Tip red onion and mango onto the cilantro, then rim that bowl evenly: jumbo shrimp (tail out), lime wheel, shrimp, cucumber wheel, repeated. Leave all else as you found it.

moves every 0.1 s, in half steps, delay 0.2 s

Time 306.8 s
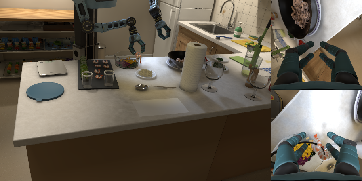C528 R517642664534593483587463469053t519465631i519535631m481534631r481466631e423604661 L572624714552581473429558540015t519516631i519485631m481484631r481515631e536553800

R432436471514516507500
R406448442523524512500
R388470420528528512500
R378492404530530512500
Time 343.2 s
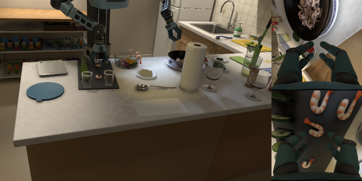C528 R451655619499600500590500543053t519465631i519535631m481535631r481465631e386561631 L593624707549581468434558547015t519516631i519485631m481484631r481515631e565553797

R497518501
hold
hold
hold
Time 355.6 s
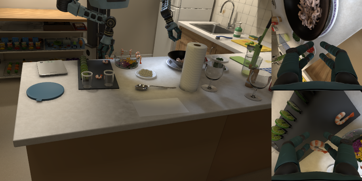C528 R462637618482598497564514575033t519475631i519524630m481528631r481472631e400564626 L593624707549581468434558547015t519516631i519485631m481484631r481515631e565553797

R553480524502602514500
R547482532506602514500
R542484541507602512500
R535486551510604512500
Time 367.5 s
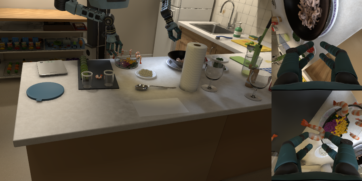C528 R478634626524596512545478587036t519474631i519527631m481522630r481480630e392561628 L593624707549581468434558547015t519516631i519485631m481484631r481515631e565553797

R518488513510392489500e556516486
R513490518511392492500e565516485
R509492522514392494500e572516486
R505494527513392495500
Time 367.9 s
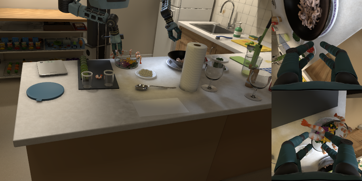C528 R482632628516594530485472595036t519474631i519527631m481522630r481480630e401563626 L593624707549581468434558547015t519516631i519485631m481484631r481515631e565553797

R497498534514394498500
R491500540513396500500
R485502539510412503500
R482502536508430502500
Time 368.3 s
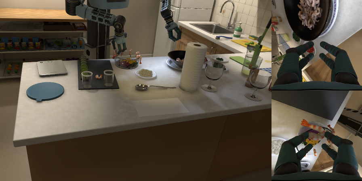C528 R482631632495591542433466566036t519474631i519527631m481522630r481480630e412566625 L593624707549581468434558547015t519516631i519485631m481484631r481515631e565553797

R485502526505456503500
R489502517504476502500
R494500508502490501500
hold
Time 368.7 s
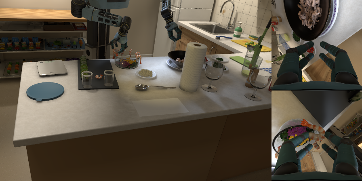C528 R479631638477588541414462534036t519474631i519527631m481522630r481480630e417568625 L593624707549581468434558547015t519516631i519485631m481484631r481515631e565553797

hold
hold
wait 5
R501512503498498499500
R502524505
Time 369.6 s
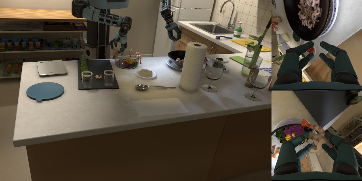C528 R479631638476588541413462531036t519474631i519527631m481522630r481480630e417568625 L593624707549581468434558547015t519516631i519485631m481484631r481515631e565553797

R503532508
R502532505
R502530505
R502528505
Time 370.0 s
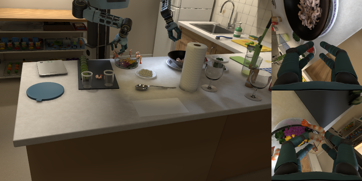C528 R480635639476588540413462531036t519474631i519527631m481522630r481480630e419570626 L593624707549581468434558547015t519516631i519485631m481484631r481515631e565553797

R503526504
R501524503
hold
R499508502
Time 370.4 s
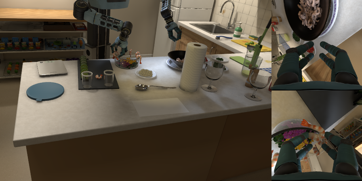C528 R480640639476588540413462530036t519474631i519527631m481522630r481480630e420572627 L593624707549581468434558547015t519516631i519485631m481484631r481515631e565553797

hold
hold
hold
Rt500503500i500495499
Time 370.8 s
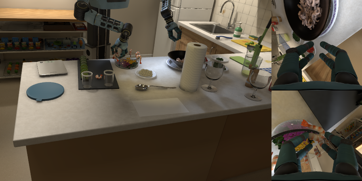C528 R481642640476588540413462531036t519474631i519527631m481522630r481480630e420572627 L593624707549581468434558547015t519516631i519485631m481484631r481515631e565553797

Rt500501500i500498500
Rt500499500i500501500m500501500r500499500
Rt500497500i500503500m500504500r500496500
Rt500495500i500505500m500506500r500494500 L497498501
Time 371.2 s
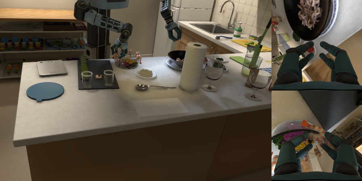C528 R481642640476588540412462531037t519474631i519527632m481522630r481480630e420572627 L593624707549581468434558547015t519516631i519485631m481484631r481515631e565553797

Rt500491500i500509500m500511501r500487501
Rt500493500i500506500m500510501r500488501
Rt500497500
Rm500504500
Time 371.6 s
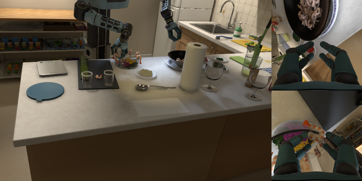C528 R481642639476588540412462531051t519466631i519533632m481529631r481472630e420572627 L593624707549581468434558547015t519516631i519485631m481484631r481515631e565553797

hold
R498496499
R501482494r500499500
R503464481498502499500
